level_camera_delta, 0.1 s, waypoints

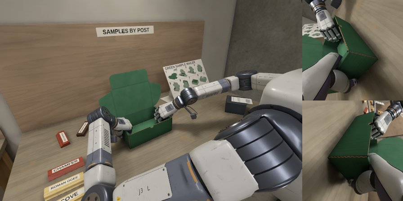R 40 486 748, -28 81 52, -88 0 -47, 5, tips 13 38 123, 21 57 124, 4 59 125, -12 60 121, -27 61 109. L -163 490 611, -21 92 32, -85 0 -53, 4, tips 13 -37 124, 20 -55 124, 4 -56 125, -13 -56 122, -27 -56 109. Base. Camera 508, -2 43 90, 100 5 0

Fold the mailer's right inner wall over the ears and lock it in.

R498506502502499501496t501510496i499496498m500497498r500498500l501499499 L498514501498500498496t504475490i500509497m500505498r501503499l500501500 B500500500
